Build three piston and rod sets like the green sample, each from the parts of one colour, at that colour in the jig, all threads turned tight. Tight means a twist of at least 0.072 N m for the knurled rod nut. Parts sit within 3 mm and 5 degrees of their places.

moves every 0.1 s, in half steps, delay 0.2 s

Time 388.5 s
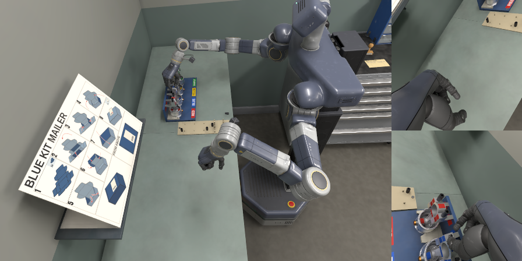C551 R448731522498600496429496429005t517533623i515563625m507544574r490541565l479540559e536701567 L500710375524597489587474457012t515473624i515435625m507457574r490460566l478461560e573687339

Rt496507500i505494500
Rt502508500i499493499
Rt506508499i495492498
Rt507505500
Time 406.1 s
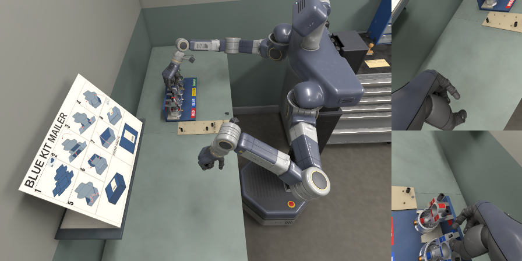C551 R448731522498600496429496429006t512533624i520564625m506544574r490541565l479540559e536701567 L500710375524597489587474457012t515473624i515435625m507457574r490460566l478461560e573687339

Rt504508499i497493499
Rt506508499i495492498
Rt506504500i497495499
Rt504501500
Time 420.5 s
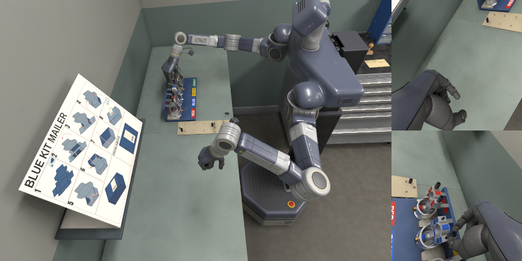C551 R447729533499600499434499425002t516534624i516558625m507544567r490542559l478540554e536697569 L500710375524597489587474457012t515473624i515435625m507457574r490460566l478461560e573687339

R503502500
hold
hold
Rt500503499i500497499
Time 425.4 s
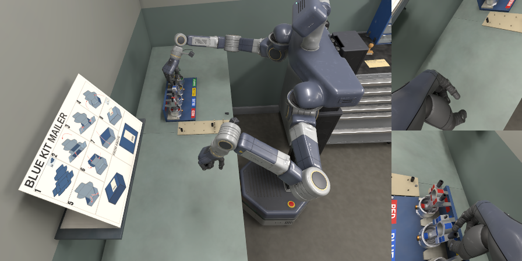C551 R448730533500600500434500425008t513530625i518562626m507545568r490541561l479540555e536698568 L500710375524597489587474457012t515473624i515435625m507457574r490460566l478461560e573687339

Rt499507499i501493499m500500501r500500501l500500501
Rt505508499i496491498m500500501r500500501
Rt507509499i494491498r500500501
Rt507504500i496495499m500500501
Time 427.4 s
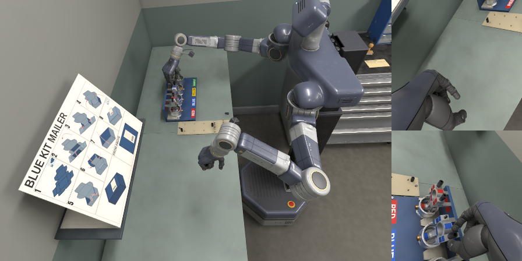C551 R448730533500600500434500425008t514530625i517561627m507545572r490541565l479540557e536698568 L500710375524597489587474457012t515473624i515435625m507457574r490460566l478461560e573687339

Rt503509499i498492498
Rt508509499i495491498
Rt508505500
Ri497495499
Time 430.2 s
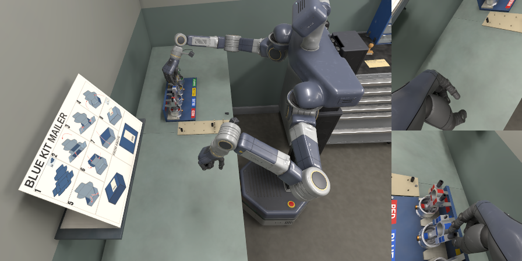C551 R448730533500600500434500425000t507537625i523554626m507545572r490541565l479540557e536698568 L500710375524597489587474457012t515473624i515435625m507457574r490460566l478461560e573687339

Rt509507498i497493498
Ri498493497
hold
Rt503499500i499502500
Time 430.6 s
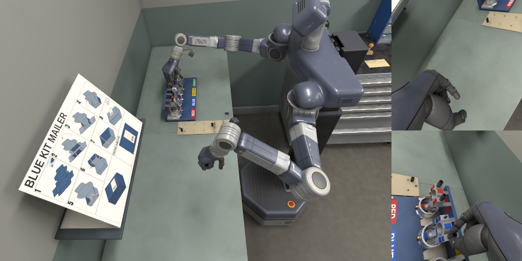C551 R448730533500600500434500425001t512534625i518557627m507545572r490541565l479540557e536698568 L500710375524597489587474457012t515473624i515435625m507457574r490460566l478461560e573687339

Rt502496499i499505500
Rt501496499
Rt496497500i503502500
Rt490501500i508499500
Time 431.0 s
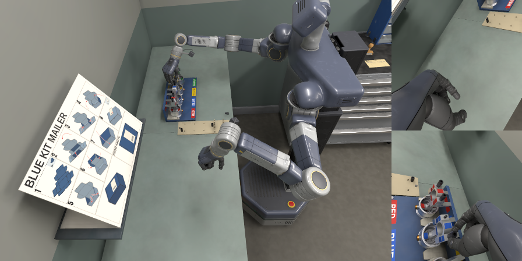C551 R448730533500600500434500425004t515533625i516558627m507545572r490541565l479540557e536698568 L500710375524597489587474457012t515473624i515435625m507457574r490460566l478461560e573687339

Rt488505500i511496500
Rt491507500i508494500
Rt498507500i503493499
Rt504508499i497492498
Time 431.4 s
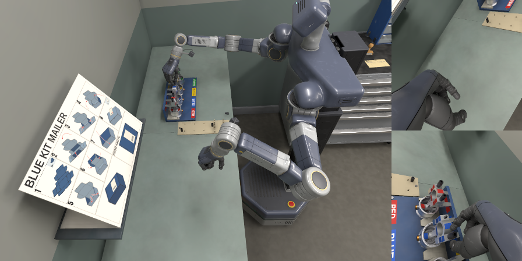C551 R448730533500600500434500425006t507532625i523560627m507545572r490541565l479540557e536698568 L500710375524597489587474457012t515473624i515435625m507457574r490460566l478461560e573687339

Rt507509499i495491498
Rt508505500i496494499
Rt507504500
Rt507504499i497495498
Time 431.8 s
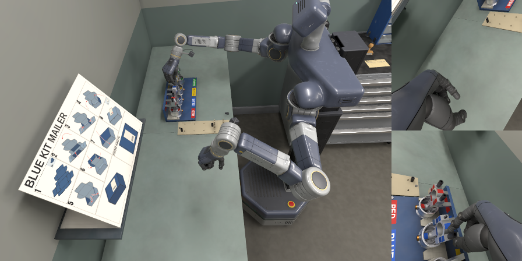C551 R448730533500600500434500425000t505539625i525553626m507545572r490541565l479540557e536698568 L500710375524597489587474457012t515473624i515435625m507457574r490460566l478461560e573687339

Rt508505498
Ri496495497
Rt509506498i496494497
Rt509506498i496494497
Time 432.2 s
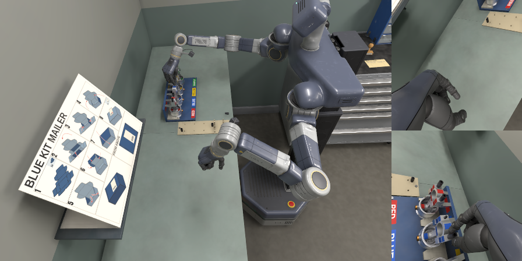C551 R448730533500600500434500425000t507537625i522554627m507545572r490541565l479540557e536698568 L500710375524597489587474457012t515473624i515435625m507457574r490460566l478461560e573687339

Rt509507498
Ri499492498
Rt504500500i499501500
Rt502497500i498504500
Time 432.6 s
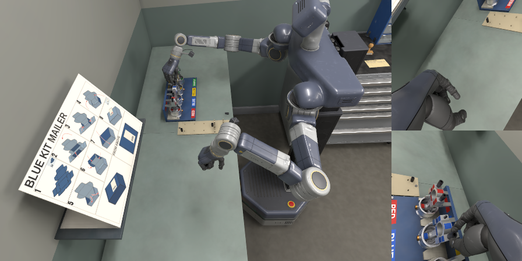C551 R448730533500600500434500425002t512534625i517557626m507545572r490541565l479540557e536698568 L500710375524597489587474457012t515473624i515435625m507457574r490460566l478461560e573687339

Rt502496500i499505500
Rt498497500i502503500
Rt493499500i507501500
Rt488503500i510497500
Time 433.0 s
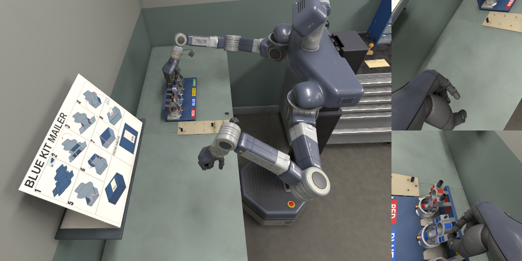C551 R448730533500600500434500425006t516531625i515560626m507545572r490541565l479540557e536698568 L500710375524597489587474457012t515473624i515435625m507457574r490460566l478461560e573687339

Rt489506500i510494500
Rt494507499i505493499
Rt502508499i499492499
Rt507509499i495491498
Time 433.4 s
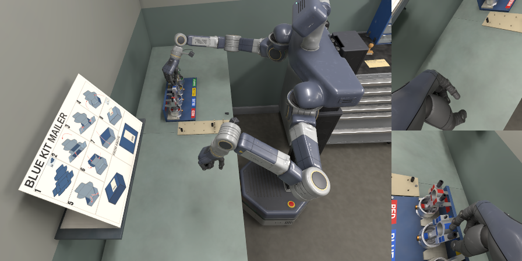C551 R448730533500600500434500425005t505532625i526559627m507545572r490541565l479540557e536698568 L500710375524597489587474457012t515473624i515435625m507457574r490460566l478461560e573687339

Rt508508499i495492498
Rt508504500i497495499
Ri497495498
Rt508504499i497495498
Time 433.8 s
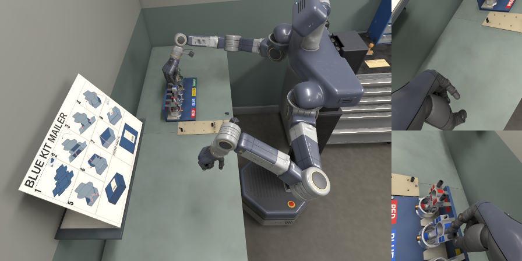C551 R448730533500600500434500425000t506539625i524553626m507545572r490541565l479540557e536698568 L500710375524597489587474457012t515473624i515435625m507457574r490460566l478461560e573687339

Rt508505498i496495497
Rt509505498i496494497
Rt509506498i496494497
Ri497493498
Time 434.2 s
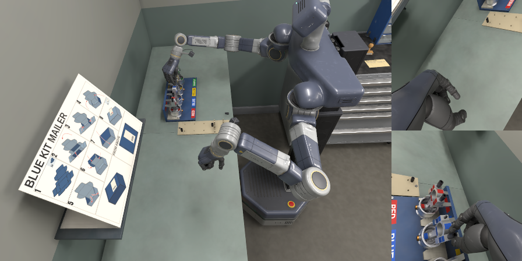C551 R448730533500600500434500425000t508536625i522555627m507545572r490541565l479540557e536698568 L500710375524597489587474457012t515473624i515435625m507457574r490460566l478461560e573687339

Rt507508498
hold
Rt503498500i499502500
Rt502495500i499505500
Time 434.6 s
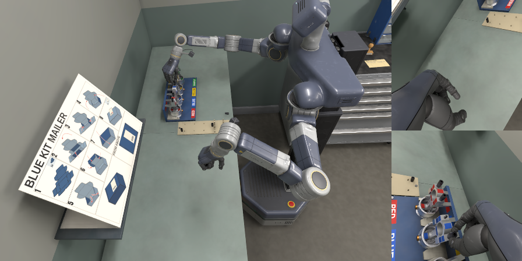C551 R448730533500600500434500425002t513534625i517557627m507545572r490541565l479540557e536698568 L500710375524597489587474457012t515473624i515435625m507457574r490460566l478461560e573687339

R503500500t500496499i500505499
Rt495498500i505502500
Rt490502500i509498500
Rt489505500i511495500
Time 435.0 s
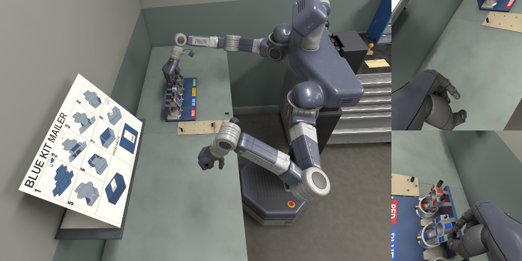C551 R448730533500600500434500425007t515530625i516561626m507545572r490541565l479540557e536698568 L500710375524597489587474457012t515473624i515435625m507457574r490460566l478461560e573687339

Rt492507500i507494500
Rt499507499i502493499
Rt505509499i496492498
Rt508509499i495491498
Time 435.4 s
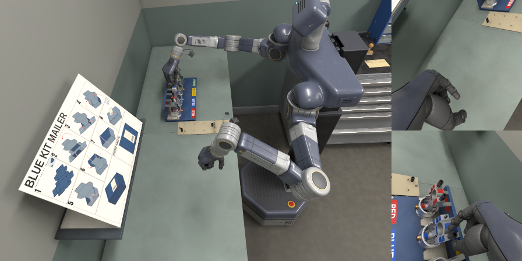C551 R448731533500600500434500425002t504534625i527557627m507545572r490541565l479540557e536698568 L500710375524597489587474457012t515473624i515435625m507457574r490460566l478461560e573687339

Rt507504500i496494499
Rt507504499i497495498
Ri497495498
Rt508505499i496495498
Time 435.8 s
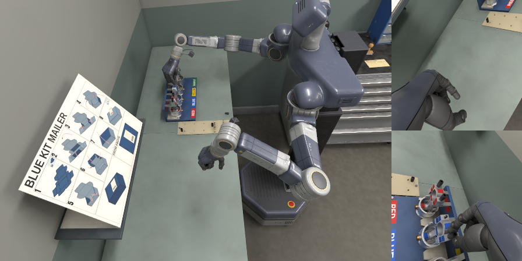C551 R448731533500600500434500425000t506539625i525553627m507545572r490541565l479540557e536698568 L500710375524597489587474457012t515473624i515435625m507457574r490460566l478461560e573687339

Rt509506499i496496498
Rt510507498i496496498
Rt511508498i497496498
Ri498496498
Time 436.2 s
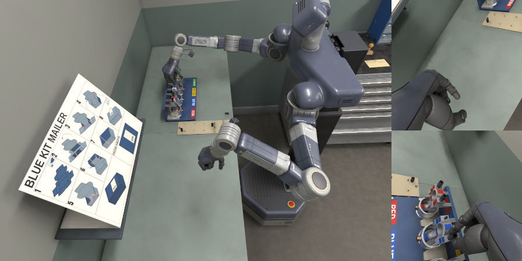C551 R448730532500600500434500424000t506536625i521553626m507545572r490541565l479540557e536698568 L500710375524597489587474457012t515473624i515435625m507457574r490460566l478461560e573687339

Rt509510497i499495498
Rt505501499i498504500
Rt504498499i498507500
Rt503497500i499507500
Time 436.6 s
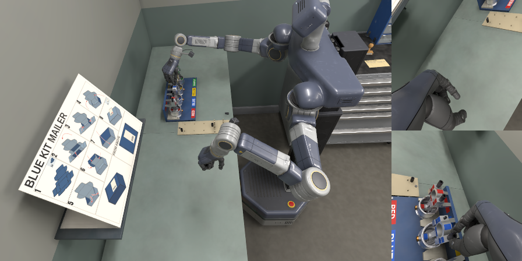C551 R448730532500600500434500425002t512532625i517554626m507545572r490541565l479540557e536698568 L500710375524597489587474457012t515473624i515435625m507457574r490460566l478461560e573687339

Rt498498500i502506500
Rt492501500i507503499
Rt488505500i510500499
Rt490506500i510497499
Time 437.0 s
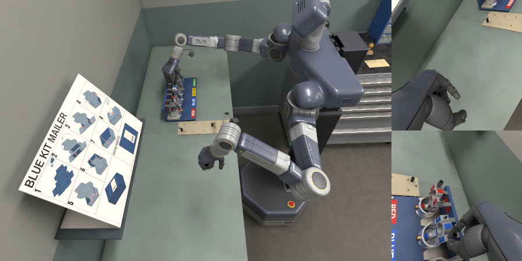C551 R448730533500600500434500425007t515530625i516558627m507545572r490541565l479540557e536698568 L500710375523597489587474457012t515473624i515435625m507457574r490460566l478461560e573687339

Rt496507499i505495499
Rt503508499i499493499
Rt507509499i495491498
Rt508505500
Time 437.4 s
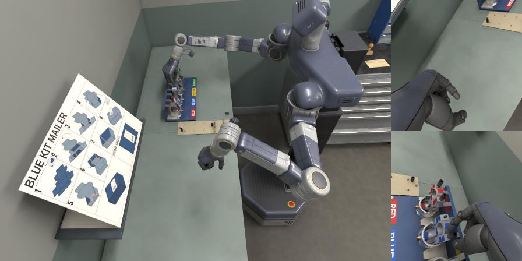C551 R448731533500600500434500425001t503535625i528556627m507545572r490541565l479540557e536698568 L500710375524597489587474457012t515473624i515435625m507457574r490460566l478461560e573687339

Rt507504500
Rt507504499i497495498
Rt507504499i496495498
Rt508505498
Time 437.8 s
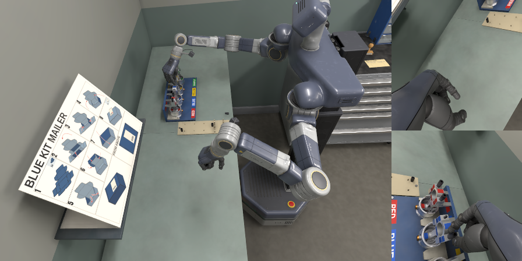C551 R448731533500600500434500425000t506538625i524553626m507545572r490541565l479540557e536698568 L500710375524597489587474457012t515473624i515435625m507457574r490460566l478461560e573687339

Rt509506498i496495497
Rt509507498i496494497
Rt509507498
hold
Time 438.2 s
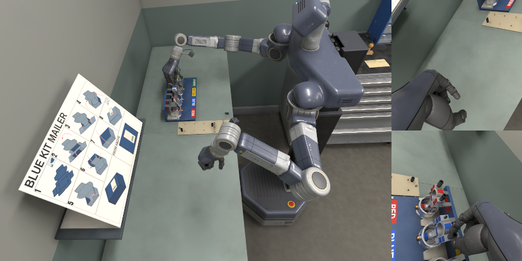C551 R448731533500600500434500425000t509535625i521555627m507545572r490541565l479540557e536698568 L500710375524597489587474457012t515473624i515435625m507457574r490460566l478461560e573687339

Rt504500500i499501500
Rt502497500i498503500
Rt502496500i499505500
Rt499497500i501503500
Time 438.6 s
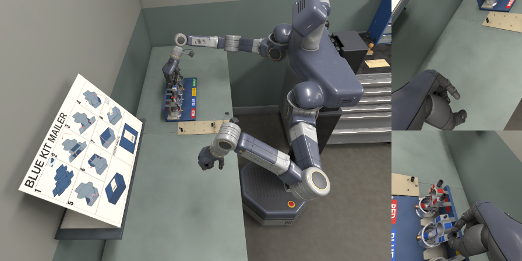C551 R448731533500600500434500425003t514533625i517557626m507545572r490541565l479540557e536698568 L500710375524597489587474457012t515473624i515435625m507457574r490460566l478461560e573687339

Rt494499500i506501500
Rt489503500i509498500
Rt488506500i510495500
Rt493507500i506494500
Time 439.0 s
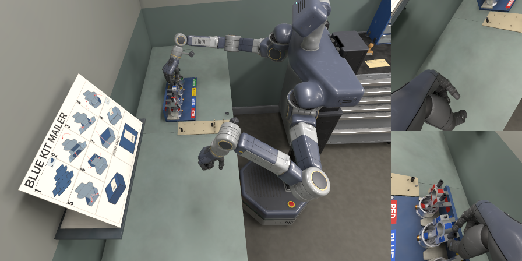C551 R448731533500600500434500425008t514530625i518561626m507545572r490541565l479540557e536698568 L500710375524597489587474457012t515473624i515435625m507457574r490460566l478461560e573687339

Rt501508499i501493499
Rt507509499i496491498
Rt508508499i495491498
Rt507504500i496494499
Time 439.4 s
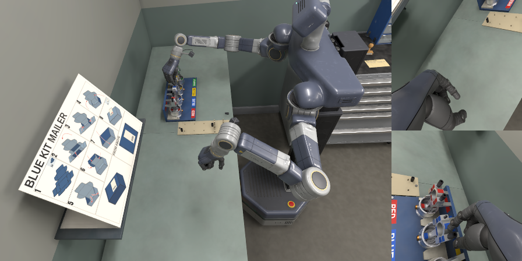C551 R448731533500600500434500425000t503537625i527555626m507545572r490541565l479540557e536698568 L500710375524597489587474457012t515473624i515435625m507457574r490460566l478461560e573687339

Rt507503499i497495498
Rt508504499i497495498
Ri497495497
Rt509506498i496496498
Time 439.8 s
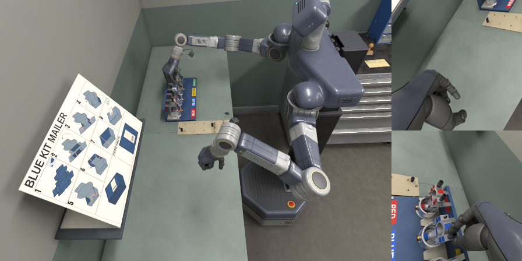C551 R448730533500600500434500425000t506538625i523553627m507545572r490541565l479540557e536698568 L500710375524597489587474457012t515473624i515435625m507457574r490460566l478461560e573687339

Rt510507498i496496498
hold
Rt510509498i498495498
Ri499495498
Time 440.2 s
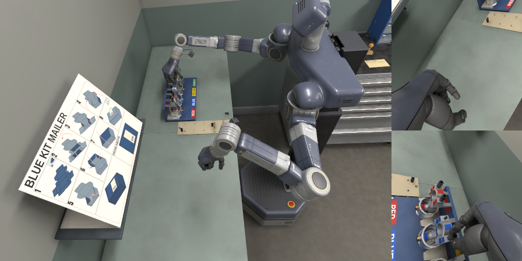C551 R448730532500600500434500424000t508534625i519553626m507545572r490541565l479540557e536698568 L500710375524597489587474457012t515473624i515435625m507457574r490460566l478461560e573687339

Rt505500499i498505500
Rt504497499i499508500
Rt502497499
Rt497499500i504504499
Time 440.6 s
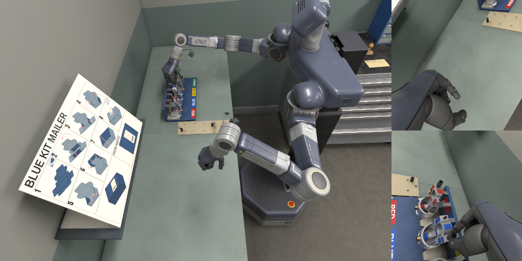C551 R447730533500600500434500425003t513532626i516555626m507545572r490541565l479540557e536698568 L500710375524597489587474457012t515473624i515435625m507457574r490460566l478461560e573687339

Rt491502500i508500500
Rt488505500i510496500
Rt491507500i508494500
Rt497507500i503493499
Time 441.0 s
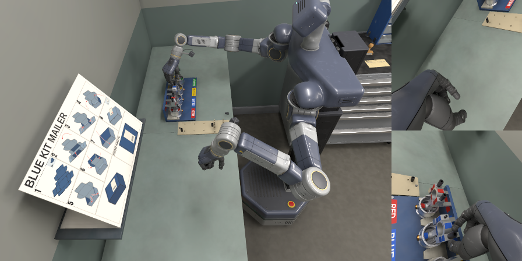C551 R448731533500600500434500425008t511530625i520561626m507545572r490541565l479540557e536698569 L500710375523597489587474457012t515473624i515435625m507457574r490460566l478461560e573687339

Rt504508499i498492498
Rt508509499i495491498
Rt508505500i496494499
Rt507504500i497495499
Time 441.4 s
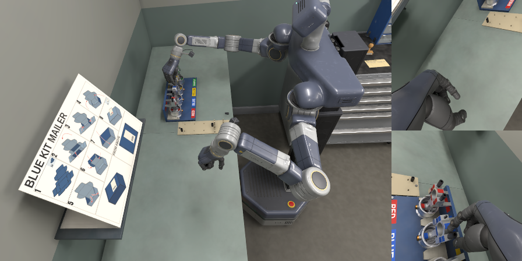C551 R448731533500600500434500425000t504538625i526553626m507545572r490541565l479540557e536698568 L500710375524597489587474457012t515473624i515435625m507457574r490460566l478461560e573687339

Rt507504499i497495498
Rt508505499i497495498
Rt508505498i496495497
Rt509506498i496495497
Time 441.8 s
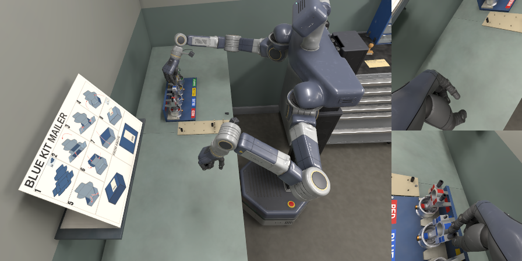C551 R448730533500600500434500425000t507538625i524554627m507545572r490541565l479540557e536698568 L500710375524597489587474457012t515473624i515435625m507457574r490460566l478461560e573687339

Ri496494497
Rt509508498i497493498
hold
Rt504499499i499501500
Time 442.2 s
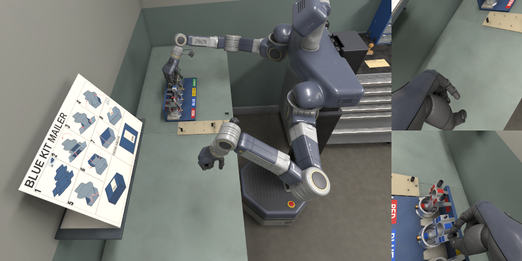C551 R448731533500600500434500425001t511535625i519556626m507545572r490541565l479540557e536698568 L500710375524597489587474457012t515473624i515435625m507457574r490460566l478461560e573687339

Rt502496500i499504500
Rt502496500i499505500
Rt499497500i502503500
Rt493500500i507500500
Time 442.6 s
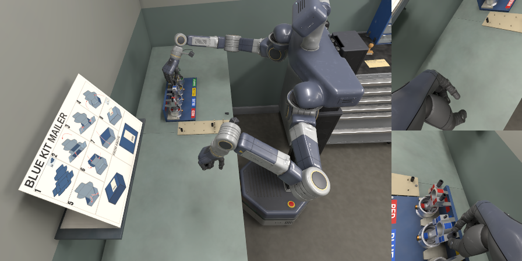C551 R448731533500600500434500425004t515532625i516559627m507545572r490541565l479540557e536698568 L500710375524597489587474457012t515473624i515435625m507457574r490460566l478461560e573687339

Rt488503500i510497500
Rt489506500i510495500
Rt495507499i505494499
Rt502508499i500492499
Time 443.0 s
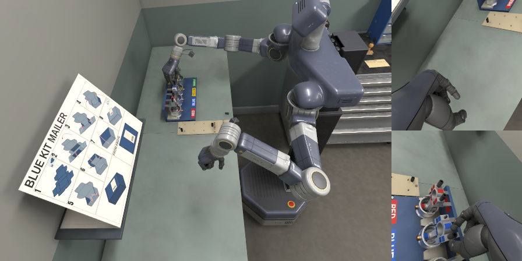C551 R448731533500600500434500425008t511530625i520561627m507545572r490541565l479540557e536698568 L500710375524597489587474457012t515473624i515435625m507457574r490460566l478461560e573687339

Rt506509499i495491498
Rt507508499i495491498
Rt507504500i496495499
Ri497495498
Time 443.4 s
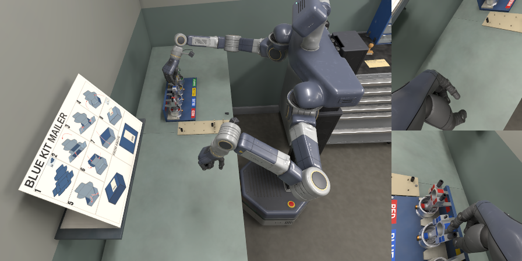C551 R448731533500600500434500425000t505538625i526553626m507545572r490541565l479540557e536698568 L500710375524597489587474457012t515473624i515435625m507457574r490460566l478461560e573687339

Rt508504499i497495498
Rt509505498i497496497
Ri496496498
Rt510507498i496495497
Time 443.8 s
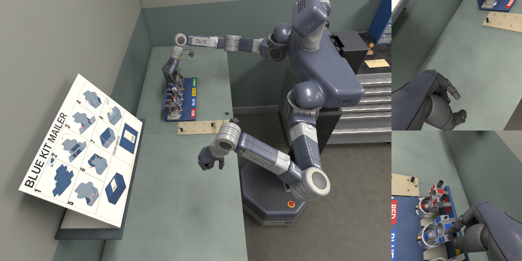C551 R448730533500600500434500424000t506537625i523553626m507545572r490541565l479540557e536698568 L500710375524597489587474457012t515473624i515435625m507457574r490460566l478461560e573687339

Ri497494498
Rt508508498
Ri499492497
Rt503498500i498502500
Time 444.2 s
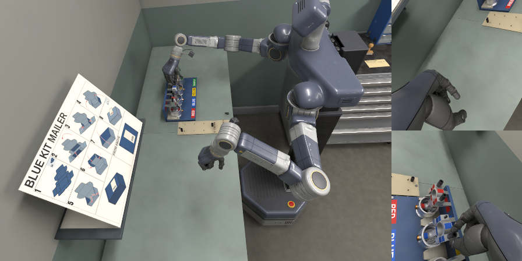C551 R448731533500600500434500425001t511535625i518557627m507545572r490541565l479540557e536698568 L500710375524597489587474457012t515473624i515435625m507457574r490460566l478461560e573687339

Rt502495500i499505500
Rt500496500
Rt495498500i505502500
Rt490502500i509498500
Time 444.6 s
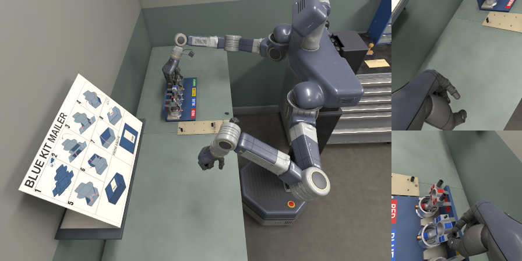C551 R448731533500600500434500425005t515532625i515559627m507545572r490541565l479540557e536698568 L500710375524597489587474457012t515473624i515435625m507457574r490460566l478461560e573687339

Rt488505499i511495499
Rt492507499i507494499
Rt499507499i502493499
Rt505508500i497492499
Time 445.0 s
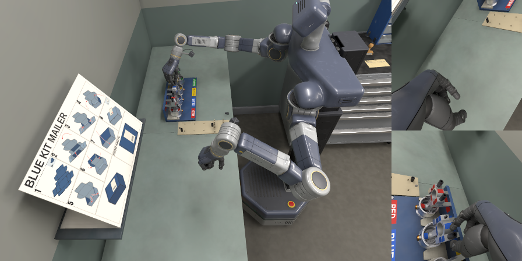C551 R448731533500600500434500425005t506532625i524559627m507545572r490541565l479540557e536698568 L500710375524597489587474457012t515473624i515435625m507457574r490460566l478461560e573687339

Rt508508499i495491498
Rt508505500i496494499
R503500500i497495498
Rt507504499i497495498
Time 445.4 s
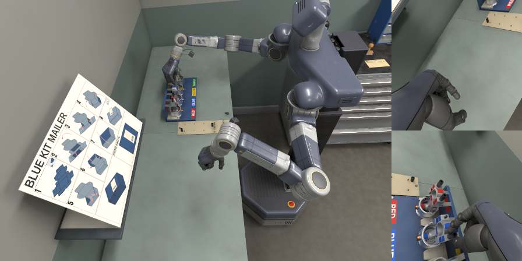C551 R448731533500600500434500425000t506539625i525553626m507545572r490541565l479540557e536698568 L500710375524597489587474457012t515473624i515435625m507457574r490460566l478461560e573687339

Rt507504499i496495498
Rt509505498i496496498
Rt510507498i496496498
Rt510508498
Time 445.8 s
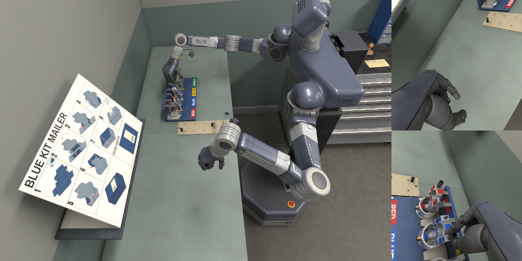C551 R448730532500600500434500424000t506537625i523552626m507545572r490541565l479540557e536698568 L500710375524597489587474457012t515473624i515435625m507457574r490460566l478461560e573687339

Rt510509498i497496498
hold
Rt506501499i498505500
Rt504498499i499507500
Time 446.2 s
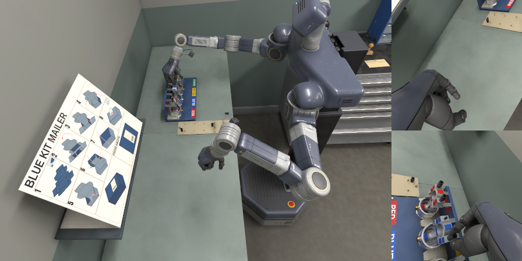C551 R448731532500600500434500424002t510532625i518554626m507545572r490541565l479540557e536698568 L500710375524597489587474457012t515473624i515435625m507457574r490460566l478461560e573687339

Rt502498499i499507500
Rt498498500i503506500
Rt492501500i507503499
Rt489504500i511498499
